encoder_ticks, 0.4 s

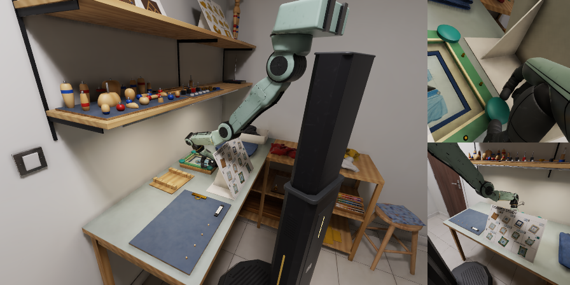R joints -6 33 39 -28 -98 133, 588 -55 49, -1 -1 -100, -56 -83 1, 24, tips 22 26 129, 23 84 130, 8 54 76, -13 52 67. Torso joints 820. Base. Camera -362 717 741, 71 -60 -38, -63 -77 3
1979,2425,2496,1729,932,3558,24,22,26,129,23,84,130,8,54,76,-13,52,67,820,0,0,2048

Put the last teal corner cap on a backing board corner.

1979,2425,2494,1729,934,3558,25,22,25,129,23,85,130,8,54,76,-13,52,67,820,0,0,2048
